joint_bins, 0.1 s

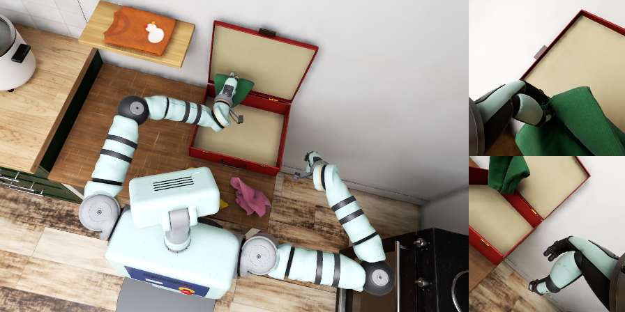R joints 118 115 -101 133 -118 70 -153, 426 -355 1043, 0 0 -100, 100 0 0, 52, tips 13 7 105, 18 72 105, 3 72 105. L joints 112 30 -102 85 38 -85 140, 689 -20 1064, 77 0 -63, -63 0 -77, 1, tips 13 -35 103, 19 -49 106, 4 -49 106. Torso joints 211. Base. Camera -37 -70 2036, 40 -2 -92, 23 -97 12

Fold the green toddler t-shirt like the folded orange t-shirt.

128 128 128 128 128 128 128 167 128 128 128 128 128 128 128 128 128 133 133 132 134 141 130 119 0 128 128 128 128 128 128 128 128 128 128 128 128 128
